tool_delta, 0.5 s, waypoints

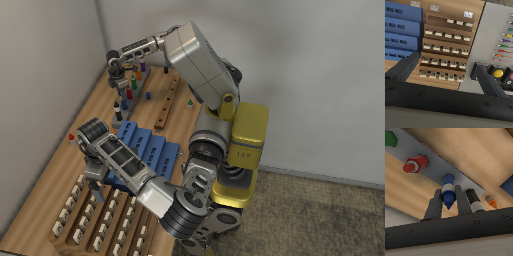R -332 1041 1143, 1 100 0, 60 0 -80, 25. L -238 798 513, 0 100 0, -26 0 -97, 110. Base. Camera 1159, 0 74 67, 100 0 0

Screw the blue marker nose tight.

R500500500500499500515 L500500500 B500500500
